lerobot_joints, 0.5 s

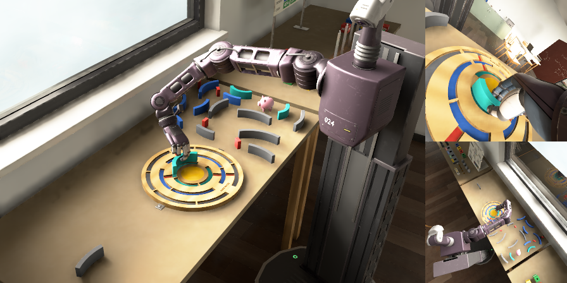R joints 67 78 -102 65 143 -73 -120, 354 -440 854, 0 6 -100, 7 100 6, 10, tips 13 28 104, 20 50 105, 5 51 105, -8 34 53, -16 30 49. Torso joints 693. Base. Camera 1212 613 1847, -57 -60 -56, -74 67 3
{"j1.pos": 67.3, "j2.pos": 78.1, "j3.pos": -101.7, "j4.pos": 65.3, "j5.pos": 142.9, "j6.pos": -72.5, "j7.pos": -120.2, "grip.pos": 12, "thumb_x.pos": 12.9, "thumb_y.pos": 28.1, "thumb_z.pos": 103.9, "index_x.pos": 20.2, "index_y.pos": 50.3, "index_z.pos": 105.2, "middle_x.pos": 4.8, "middle_y.pos": 50.5, "middle_z.pos": 105.0, "ring_x.pos": -8.1, "ring_y.pos": 33.6, "ring_z.pos": 52.8, "little_x.pos": -15.8, "little_y.pos": 29.8, "little_z.pos": 48.7, "t1.pos": 692.7, "forward.pos": 0.0, "left.pos": 0.0, "turn_left.pos": 0.0}

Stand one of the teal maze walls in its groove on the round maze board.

{"j1.pos": 65.4, "j2.pos": 76.9, "j3.pos": -101.8, "j4.pos": 63.8, "j5.pos": 143.7, "j6.pos": -71.4, "j7.pos": -121.7, "grip.pos": 0, "thumb_x.pos": 13.7, "thumb_y.pos": 42.3, "thumb_z.pos": 99.1, "index_x.pos": 19.1, "index_y.pos": 44.0, "index_z.pos": 102.9, "middle_x.pos": 4.5, "middle_y.pos": 43.4, "middle_z.pos": 102.0, "ring_x.pos": -8.3, "ring_y.pos": 33.7, "ring_z.pos": 52.9, "little_x.pos": -15.4, "little_y.pos": 30.1, "little_z.pos": 48.7, "t1.pos": 692.7, "forward.pos": 0.1, "left.pos": 0.0, "turn_left.pos": 0.0}
